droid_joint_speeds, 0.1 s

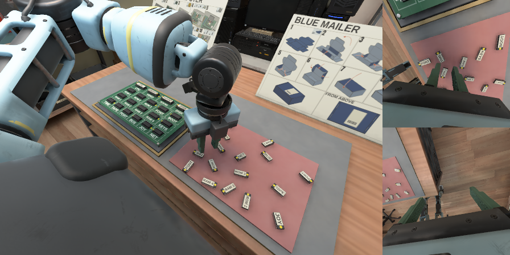R joints 152 57 -86 102 -65 115 -128, 436 -317 284, 0 0 -100, 0 -100 0, 110. L joints 142 45 -109 123 102 -79 136, 420 182 66, 0 1 -100, 88 -48 0, 28. Torso joints 367. Base. Head 39 46. Camera 190 51 409, 53 44 -73, 63 -77 0

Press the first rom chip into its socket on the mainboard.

[0.00, 0.00, 0.00, 0.00, 0.00, 0.00, 0.00, 0.00, -0.09, -0.21, 0.03, 0.04, -0.05, 0.05, 0.11, 0.74, 0.000, 0.000, 0.000, 0.00, 0.00, 0.00]
